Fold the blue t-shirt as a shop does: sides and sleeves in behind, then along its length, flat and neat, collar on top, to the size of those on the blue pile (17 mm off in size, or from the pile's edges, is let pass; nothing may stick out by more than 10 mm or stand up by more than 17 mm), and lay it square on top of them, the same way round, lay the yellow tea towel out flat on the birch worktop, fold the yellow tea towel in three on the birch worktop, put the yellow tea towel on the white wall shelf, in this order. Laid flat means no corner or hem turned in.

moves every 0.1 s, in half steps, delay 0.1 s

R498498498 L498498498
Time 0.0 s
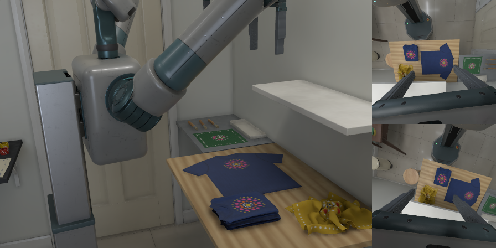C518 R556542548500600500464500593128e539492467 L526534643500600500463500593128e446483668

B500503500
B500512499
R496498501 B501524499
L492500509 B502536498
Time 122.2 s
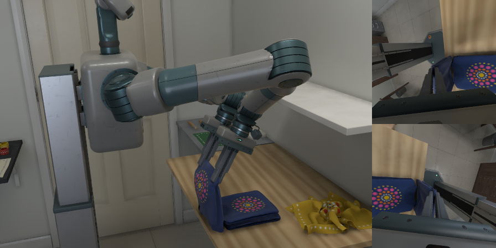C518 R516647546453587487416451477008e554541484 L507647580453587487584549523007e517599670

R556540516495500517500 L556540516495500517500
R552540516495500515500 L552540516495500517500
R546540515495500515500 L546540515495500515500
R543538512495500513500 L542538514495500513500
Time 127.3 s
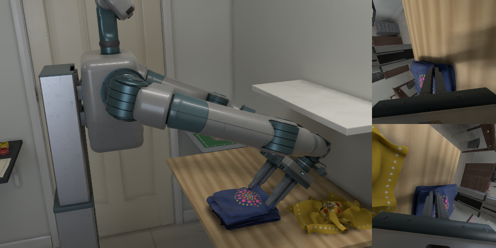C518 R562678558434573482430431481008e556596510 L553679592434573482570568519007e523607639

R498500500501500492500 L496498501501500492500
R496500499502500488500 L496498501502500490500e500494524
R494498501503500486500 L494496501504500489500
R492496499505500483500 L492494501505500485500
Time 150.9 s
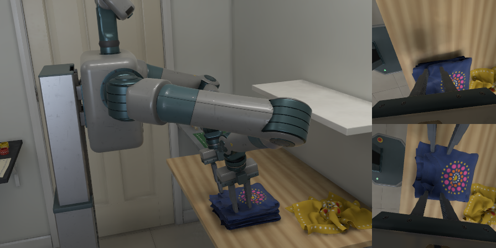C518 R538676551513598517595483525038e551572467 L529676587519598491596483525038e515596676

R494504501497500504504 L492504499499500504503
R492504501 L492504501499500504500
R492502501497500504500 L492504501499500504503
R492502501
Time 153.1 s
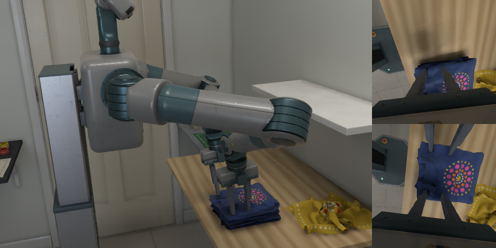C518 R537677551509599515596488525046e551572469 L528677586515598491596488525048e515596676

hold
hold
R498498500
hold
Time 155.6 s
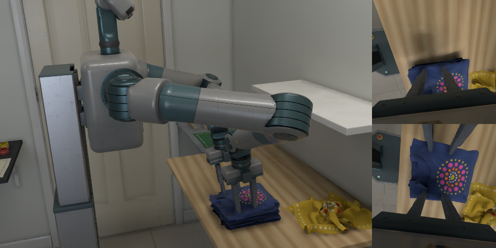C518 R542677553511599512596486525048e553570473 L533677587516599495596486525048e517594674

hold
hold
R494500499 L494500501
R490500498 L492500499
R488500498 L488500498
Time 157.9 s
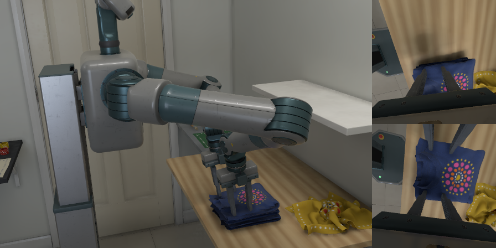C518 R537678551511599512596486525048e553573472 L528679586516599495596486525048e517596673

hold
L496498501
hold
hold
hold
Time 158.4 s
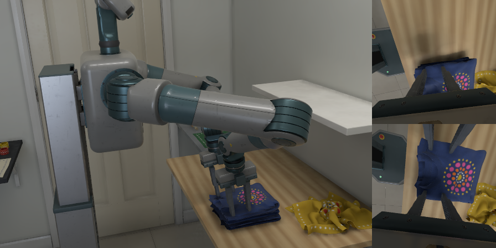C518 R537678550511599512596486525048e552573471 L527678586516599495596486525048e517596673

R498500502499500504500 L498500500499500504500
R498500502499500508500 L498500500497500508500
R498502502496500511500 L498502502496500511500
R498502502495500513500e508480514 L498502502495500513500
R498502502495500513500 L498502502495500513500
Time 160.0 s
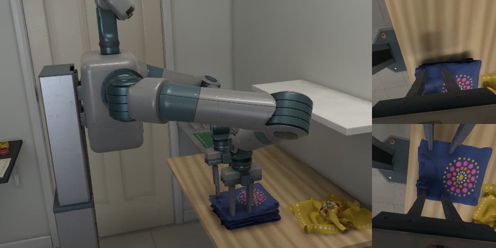C518 R537679550500600509597498525048e553570473 L527679586504600491597498525048e516596674

R490500498 L490500500
R488500498 L488498498
R488500498 L486498497
hold
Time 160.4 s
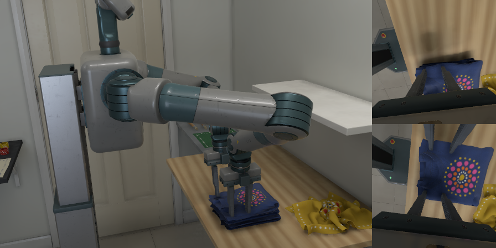C518 R535679550500600509597498525048e553570473 L526680586504600491597498525048e516597674

R494498499
hold
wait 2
R496494501 L496494499
R496490501500500498500 L496490499502500498500
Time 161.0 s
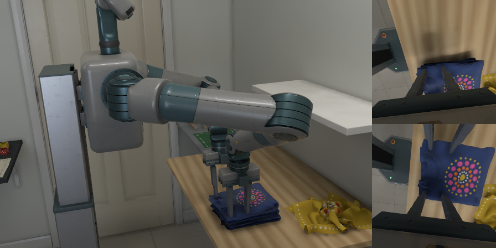C518 R535679550500600509597498525048e553570473 L525680586504600492597498525048e516597674

R496484501501500496500 L496484499503500496500
R496480501501500494500 L498482502501500494500
R500478502501500494500 L500480502501500494500
R504478503501500492500 L501480504501500494500
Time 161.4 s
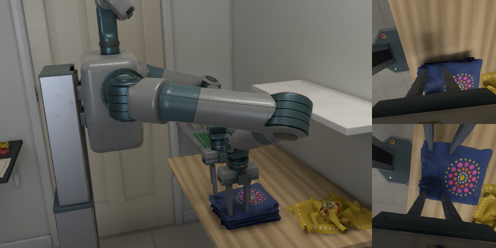C518 R534678550501600509597497525048e553570472 L525678585505600492597497525048e517596674

R509478506501500492500 L508480503501500494500
R515482505501500492500 L511484504501500492500
R519492506501500494500 L517492505
R521504506 L517502505503500494500e504490499
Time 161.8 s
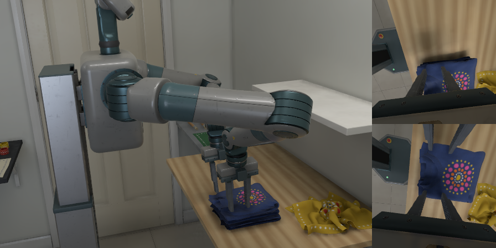C518 R536674550505599510596492525048e553568471 L526675586509599493597493525048e517594674

R517512505501500496500 L515510505
R509516504 L509514504
R502518502 L504516503500500498500
R500518502e502510509 L498516502
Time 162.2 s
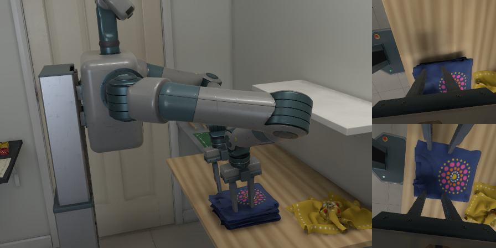C518 R539676551508599511596490525048e553569472 L529676586512599494596490525048e518593673

R500516502e502508509 L498516502
R500514502e502506509 L498514502
L498510502
R496504499
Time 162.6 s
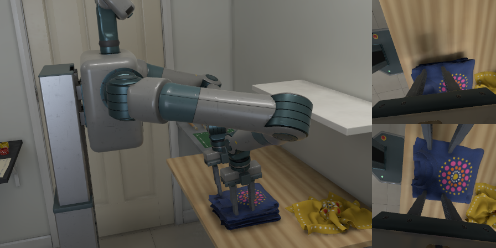C518 R540679551508599511596490525048e553571473 L529679587512599494596490525048e517595673

hold
hold
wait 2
L498502500
R496500499 L496502499
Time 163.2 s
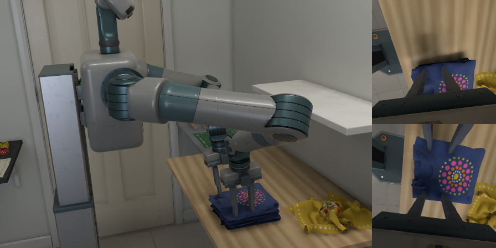C518 R539679551508599511596490525048e553571473 L529679587512599494596490525048e517595673

R494500499 L492500499
R490500498 L490500500
R489500496 L488500500
R489500496 L488500498
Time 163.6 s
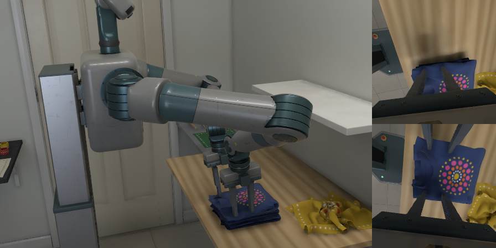C518 R539679551508599511596490525048e553571472 L529680586512599494596489525048e517596673

R491500496 L488498498
R492500499
hold
hold
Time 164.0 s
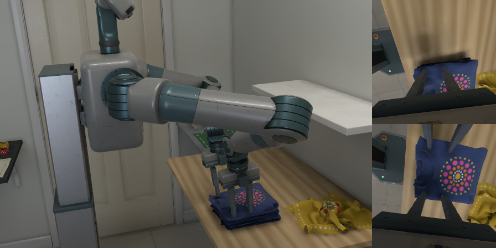C518 R538679550508599511596490525048e553572472 L527680586512599494596489525048e517596673

hold
R498500502500500502500 L498502502500500502500
R498502502499500504500 L498502502499500504500
L498502502
hold
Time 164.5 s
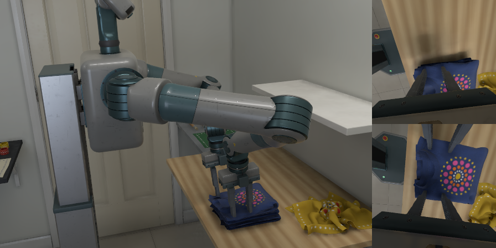C518 R537680550507599511596491525048e553572472 L527680586511599494596491525048e517596673

R494502499 L494500499
R490500498 L492500499
R489500496 L490500498
R489500496 L488500498
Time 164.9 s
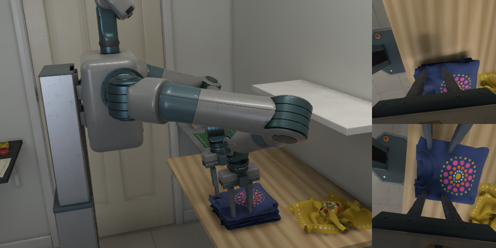C518 R537680550506599511596491525048e553572472 L527680586511599494596491525048e517596673

R489502496 L488500498
R489500496 L488500498
R487500495 L488500498
R487500495e495516495 L488500498
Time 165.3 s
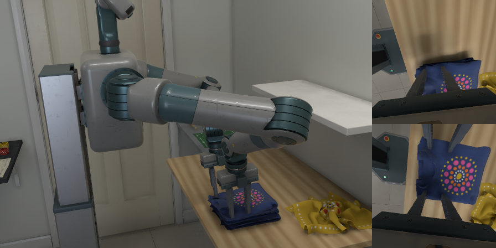C518 R536680549506599511596491525048e552572471 L525680585511599494596491525048e517597673

Re495516493
hold
hold
hold
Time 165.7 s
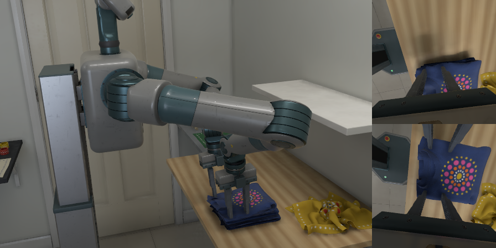C518 R534680549506599511596491525048e552574470 L524680585511599494596491525048e517597672

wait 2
R496492499 L498492502
R496484499 L498484502
R498472502 L497472504
R502464502500500500504 L499464504500500500504
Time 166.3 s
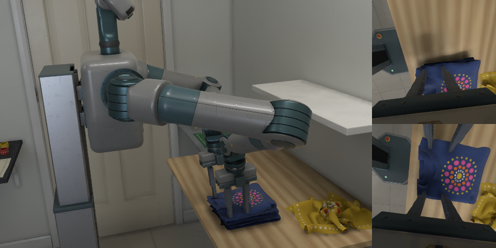C518 R534679549506599511596491525048e552574469 L524679585510599494597491525048e517597673

R507460505 L505460505
R511462508500500502525 L511462508500500502523
R519470510 L517470509
R523478510498500502527 L521478510498500502526
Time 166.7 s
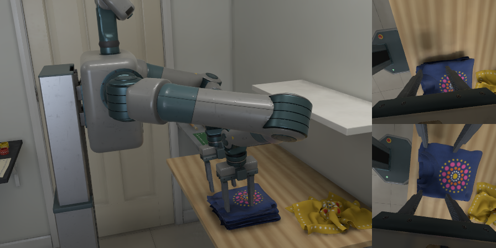C518 R536673549506599511596492525075e552569469 L525673586510599494597492525075e518593673

R521490508498500502500e506480511 L519490508498500502500
R517498507500500502524 L517498507500500502525
R513508505 L511508504500500502500
R508516501 L508516503
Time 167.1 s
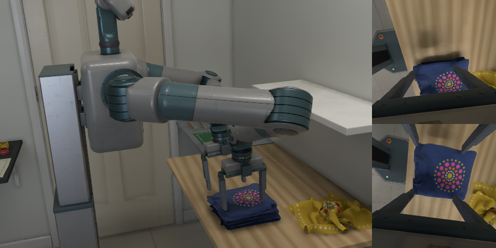C518 R539671551504599510597493525127e552566470 L529671587509599493597493525127e518591675

R504524501 L502524500
R500530502 L500530502
R498532502 L498532502
R498532502 L498532502
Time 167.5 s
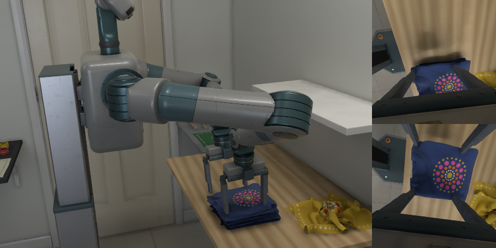C518 R540675551504599510597493525127e552568470 L530675587508599493597494525127e517593675

R498526500 L498526502
R498520500 L498520500
R498512502 L498512500
R498508502 L498508500
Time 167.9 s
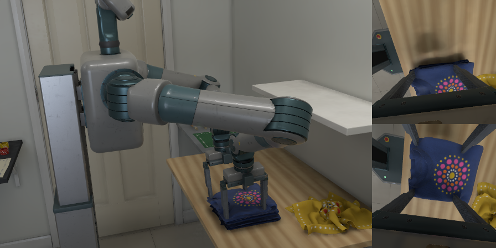C518 R540680551504599510597493525126e552572471 L530680588508599493597494525127e516596675

hold
hold
hold
hold
R504502501 L502502502e502494498
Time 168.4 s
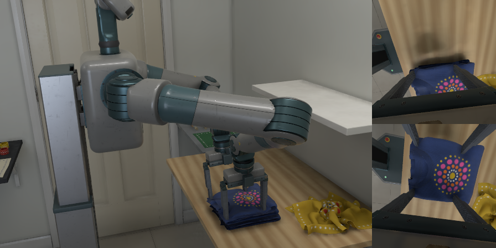C518 R540680551503599510597494525126e552573471 L530680587508599493597494525127e516597675

R506502503 L506502503
R509502504 L509502504
R511502504 L511502504
R513502505 L511500506500500498497
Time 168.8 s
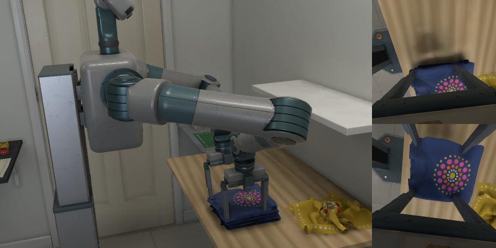C518 R541680551503599510597495525127e552572471 L531681587508599493597494525127e516596675

R513502505 L511502506500500498509
R513502505e504494511 L511502506
R513502505e504494511 L509502504
Re502498509 L509500504
